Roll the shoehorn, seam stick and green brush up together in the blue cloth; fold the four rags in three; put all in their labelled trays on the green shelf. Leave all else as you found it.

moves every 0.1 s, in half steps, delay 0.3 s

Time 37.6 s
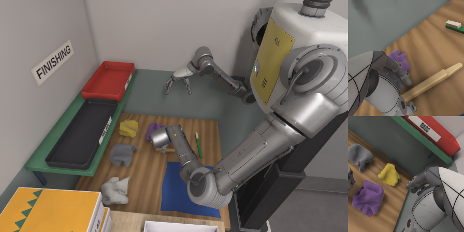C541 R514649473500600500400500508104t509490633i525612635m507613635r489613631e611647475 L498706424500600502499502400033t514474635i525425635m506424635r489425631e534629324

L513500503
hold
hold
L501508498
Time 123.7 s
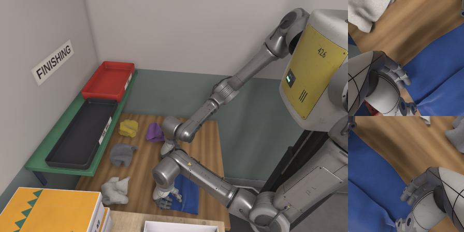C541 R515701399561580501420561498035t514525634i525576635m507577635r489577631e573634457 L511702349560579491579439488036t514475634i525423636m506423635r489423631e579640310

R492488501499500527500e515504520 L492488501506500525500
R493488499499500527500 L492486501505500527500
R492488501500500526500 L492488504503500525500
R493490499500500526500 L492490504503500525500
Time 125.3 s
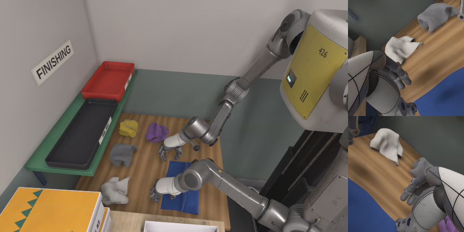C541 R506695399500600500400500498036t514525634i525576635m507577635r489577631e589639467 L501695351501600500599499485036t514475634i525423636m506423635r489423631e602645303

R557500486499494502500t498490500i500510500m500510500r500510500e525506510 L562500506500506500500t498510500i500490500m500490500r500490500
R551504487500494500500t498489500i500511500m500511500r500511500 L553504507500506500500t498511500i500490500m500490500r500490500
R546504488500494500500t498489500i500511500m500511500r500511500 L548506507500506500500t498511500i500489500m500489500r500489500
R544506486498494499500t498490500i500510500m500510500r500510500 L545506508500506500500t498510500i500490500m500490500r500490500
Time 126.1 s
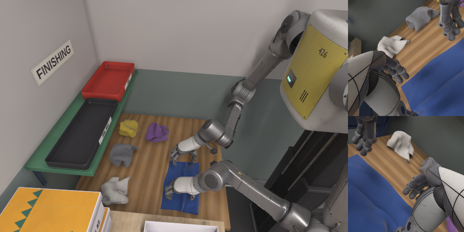C541 R523696395499600500400499491073t511507634i525595635m507596635r489596632e600642469 L519696354499600500598501478072t511493634i525405636m506405636r489404631e618645300

R525508491500494500500e506498505 L525508507500506500500
R520508490500494500500e501498506 L522510507500506500500
R516510492500494500500 L521510506500506500500
R512510494500494500500 L515510507500506500500
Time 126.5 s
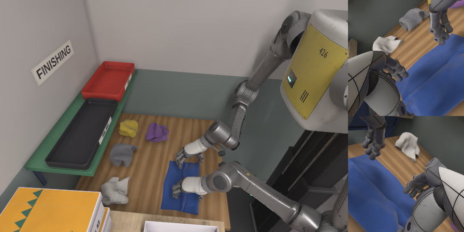C541 R530697392499600500401499487079t511504634i525598635m507598635r489599632e605643469 L526698355499600500597501474079t511496634i525402636m506401636r489401631e624644299

R508510493500494500500 L508510506500506500500
R503514492 L505514507
R501518493 L502516507
R501522496 L502522507
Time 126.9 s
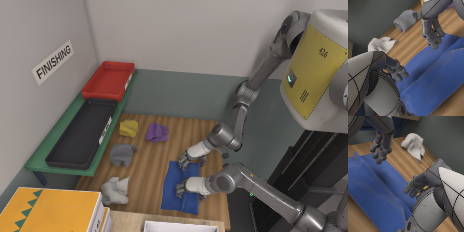C541 R533700390499600500402499483079t511504634i525598635m507598635r489599632e605643470 L530700356499600500595501470079t511497634i525402636m506401636r489401631e626643298

R502520494 L501522506
R502514497 L502514504
hold
hold
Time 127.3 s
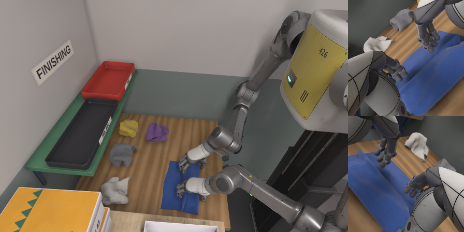C541 R534703389499600500402499481079t511504634i525598635m507598635r489599632e605643468 L531703357500600500595500468079t511497634i525402636m506401636r489401631e626644299

hold
R502504501 L502504501
R502508501 L502508501
R503510500 L500510500
R501510498 L501510498e495500496
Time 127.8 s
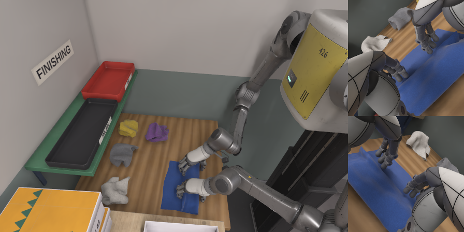C541 R534706388499600500402499481079t511504634i525598635m507598635r489599632e606644468 L531706358500600500595500468079t511497634i525402636m506401636r489401631e626644300

R500510500 L503510500e497500498
R502510501 L503512500e497500500
R502510501 L502512501
R502510501 L502510501
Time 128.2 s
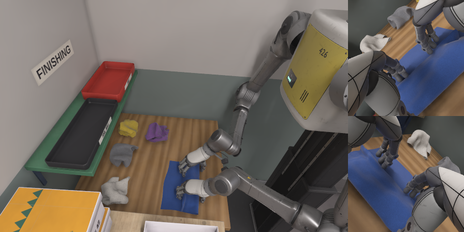C541 R534708388499600500402499481079t511504634i525598635m507598635r489599632e606644467 L531708358500600500595500468079t511497634i525402636m506401636r489401631e626644300

R502506501
hold
hold
hold
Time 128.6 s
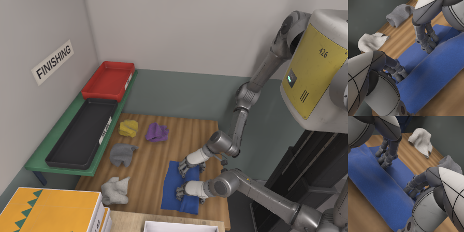C541 R534710388499600500402499481079t511504634i525598635m507598635r489599632e606644466 L531711358500600500595501468079t511497634i525402636m506401636r489401631e625644301

hold
hold
hold
hold
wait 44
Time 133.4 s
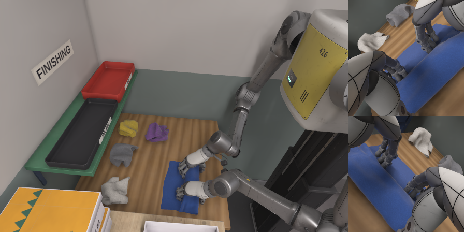C541 R534711388499600500402499481079t511504634i525598635m507598635r489599632e606644466 L531711358500600500595500468079t511497634i525402636m506401636r489401631e626644301

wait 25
R503500500i500498500m500498500r500499500 Li500501500m500502500r500502500
R506500499t501504500i500495500m500495500r500495500 L504500501t501497500i500504500m500505500r500505500
Rt501507500i500491500m500492500r500492500 Lt501493500i500508500m500508500r500508500
R506498499t502510500i500490500m500490500r500490500 L506498499t502491500i500510500m500510500r500510500
Rt502510500i500489500m500489500r500490500 Lt502490500i500511500m500511500r500511500
R504498501t502510500i500489500m500489500r500490500 L504498501t502490500i500511500m500511500r500511500
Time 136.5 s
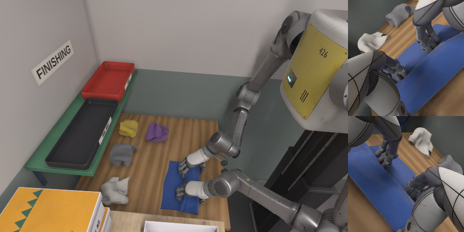C541 R534711388499600500402499481076t511504634i525596635m507596635r489597632e606644466 L531711358500600500595500468076t511496634i525403636m506404636r489403631e626644301

Rt502509500i500495500m500495500r500495500 Lt502490500i500505500m500505500r500505500
Rt500503500i500495500m500496500r500495500 L503500500t500501500i500505500m500505500r500504500
Rt500503500 Li500506499
Rt500503500r500495500
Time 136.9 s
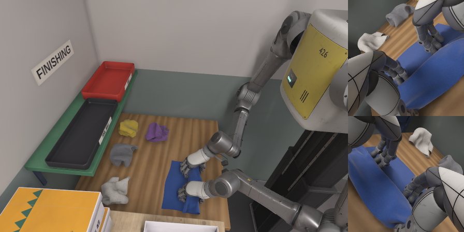C541 R535711388499600500402499481054t513515634i525585635m507585635r489586632e607644466 L532711358500600500595501468056t512487634i525413636m506415636r489415631e626644301

Rt501513498i499493499m500496499r500494500 Lt501494499i500503499m500502499r500503500
Rt502521495i499488497m500493498r500494500 Lt501484498i499506499m500503498r500503500
Rt501516497i499489498m500494499r500495500 Lt502476497i499511498m500506498r500503500
R503500500t500509498i499491499m500497500 Lt502475496i499513498m500507498
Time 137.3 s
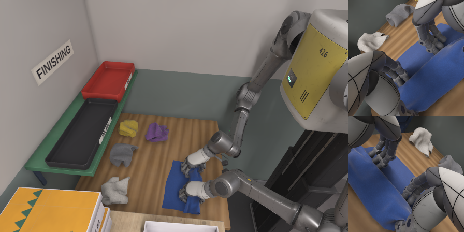C541 R535711388499600500402499481042t514521634i525580636m507579635r489579632e607644466 L532711358500600500595500468055t512490634i525418635m506420636r489420631e626644301

Rt500505499i500492499m500500501r500498500 Lt502476497i499514498r500502500
Rt500504499i500492499r500498500 Lt502476497m500508499r500503499
Rt500503499i500493499 Lt502476497
Rt500502500i500494499m500501500 Lt502476496i499514498r500503499
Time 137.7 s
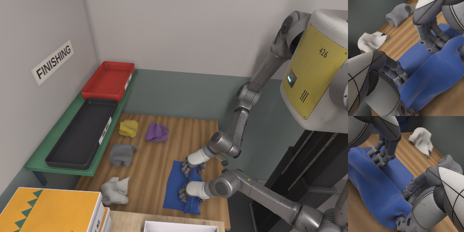C541 R535711388499600500402499481033t515527633i525579635m507573634r489572632e607644466 L532711358500600500595500468052t513486634i525417635m506420635r489423631e626644301

Rt500502500 Lt502475496i499514498m500509498
Rt500502500i500495499 Lt502475496
Rt500502500i500496500 Lt502475496i499514498
Lt502475496
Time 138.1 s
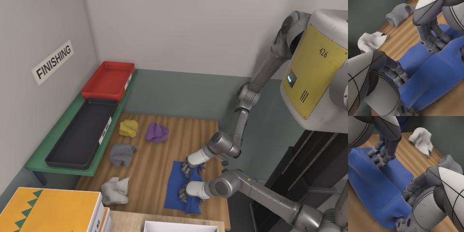C541 R535711388499600500402499481035t514525634i525579636m507573635r489570632e607644466 L532711358500600500595500468051t513486634i524418635m507420636r489423631e626644301

Rt500502500 Lt502475496
Lt502475496i499515497
Rr500499500 Lt502475496
Lt502475495
Lt502475496
Lt502475496
Lt502475496
Lt502475496
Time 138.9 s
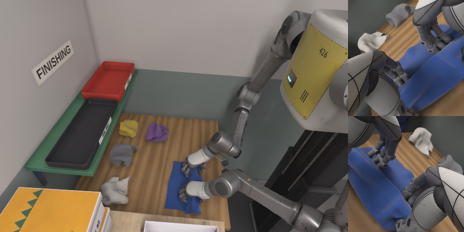C541 R535711388499600500402499481037t514523634i525578636m507574635r489569632e607644466 L532711358500600500595501468050t513486634i525418636m507421636r489423631e626644301

Lt502475496
Lt502475496
Lt502475496
Lt502475496
Lt502475496
Lt502475496
Lt502475496
Lt502475496
Lt502475496
Lt502475496
Lt502475496
Lt502475496
Lt502475496
Lt502475496
Lt502475496
Lt502475496
Lt502475496
Lt502475496
Lt502475496
Lt502475496
Lt502475496
Lt502475496
Lt502475496
Lt502475496
Lt502475496
Lt502475496
Lt502475496
Lt502475496
Lt502475496
Lt502475496
Lt502475496
Lt502475496
Lt502475496
Lt502475496
Lt502475496
Lt502475496
Lt502475496
Lt502475496
Lt502475496
Lt502475496
Lt502475496
Lt502475496
Rt500501500i500499500m500502501r500503500 Lt502478497i499511498m500506498r500501500
Rt499497500i500504500m500507501r500510500 L502498501t501489499i500503499m500499499r500494500
R502498501t499493499i500508499m500511500r500516500 Lt500499500i500495500m500492500r500491500
Rt499493500i500508500m500510500 Lt500501500i500494500m500492500r500489500
Rt499495500i500505500r500508500 Lt500502500i500495500m500493500
Ri500502500 Lt500502500m500497500
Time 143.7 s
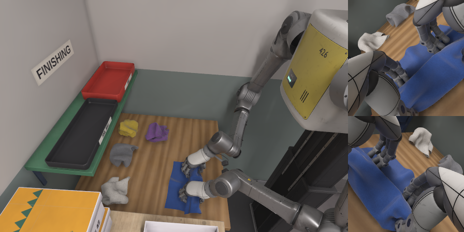C541 R535711388499600500402499481040t514522634i525579636m507577636r489573632e607644466 L532711358500600500595500469051t513486634i524417636m507420636r489422631e626644301

Li500499500
hold
hold
R500498500
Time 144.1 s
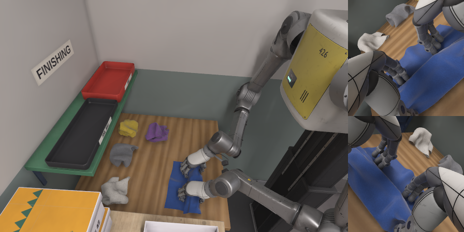C541 R535711388499600500402499481056t513515634i525586636m507586636r489587632e607644466 L532711358500600500595500468060t512487634i525411635m507411636r489411631e626644301

R500496500 L500496500
R500494500 L500494500
R500484500 L500484500
R500470500e491496511 L502470501
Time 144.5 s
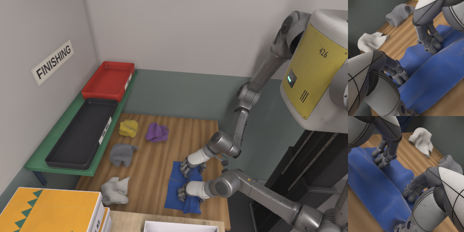C541 R535711388499600500402499481056t513514634i525587636m507586636r489587632e607644466 L532711358500600500595500468060t512487634i525411635m507411636r489411631e626644301

R499462502 L499462502
R499462502 L497460500
R494470501500502500500 L492470501500498500500
R489482501500504497500 L489482501498496499500
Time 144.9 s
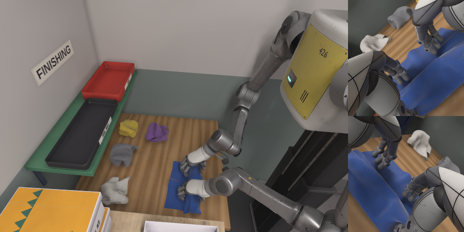C541 R534707388499600500402499481056t513514634i525587636m507586636r489587632e606644467 L532707358500600500595501468060t512487634i525411635m507411636r489411631e626644300

R480490500500506497500 L480490500500496497500
R473492502500508497500 L471494498500496497500
R466496504500508497500 L461496497500496497500
R461496505501506498500 L456494498500494497500
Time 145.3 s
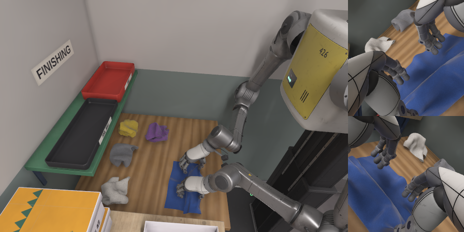C541 R532701388500600500402500483056t513514634i525587636m507586636r489587632e605643468 L529701358500600500595500470060t512487634i525411635m507411636r489411631e625644299

R453496504502506497500e460492486 L450496496500494497500
R451496504501508498500e458492485 L445496495498496499500
R463496504500506497500 L457496497498498499500
R486498502
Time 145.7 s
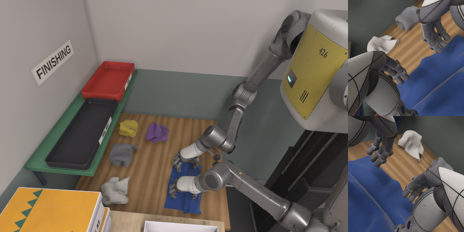C541 R525701389502600500401502487056t513514634i525587636m507586636r489587632e600643465 L521701357503600500596497473060t512487634i525411635m507411636r489411631e617645301

hold
hold
L503498500
R500498500
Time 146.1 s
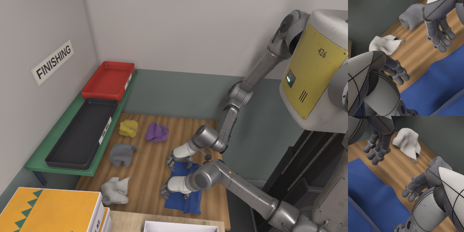C541 R518701390504600500401504491056t513514634i525587636m507586636r489587632e594642463 L513701357504600499597496475060t512487634i525411635m507411636r489411631e609645302

hold
R497498500 L498500499
L500500500
hold
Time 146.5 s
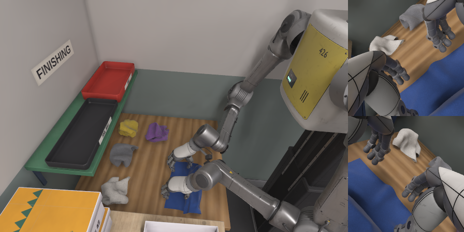C541 R518700389504600500401504491056t513514634i525587636m507586636r489587632e594642463 L514701356503600499597496474060t512487634i525411635m507411636r489411631e610645302

hold
R501514498 L502512501500498500500
R501528498500502503500 L500526503
R500530500 L500530503499498502500
R502526501 L500526503
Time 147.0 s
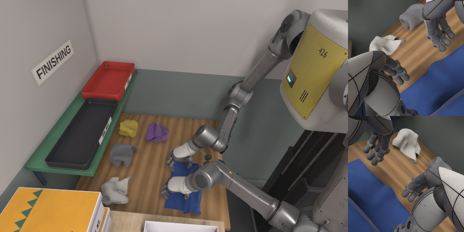C541 R518700389504600500401504491056t513514634i525587636m507586636r489587632e594642463 L513701356503600499597497474060t512487634i525411635m507411636r489411631e609645302

R502524501 L502524501502498501500
R502522501500502500500 L502520501
R501516498 L502516501
R501512498 L502514501
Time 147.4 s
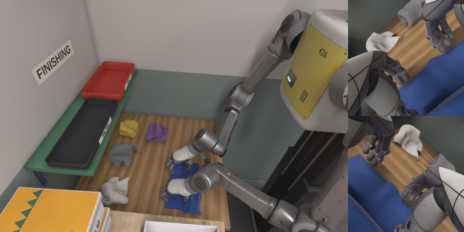C541 R518706389503600500400503492056t513514634i525587636m507586636r489587632e595643461 L513706357503600499597497476060t512487634i525411635m507411636r489411631e610646305

R502510501 L502510501
R502508501 L502508501
R502504501
hold
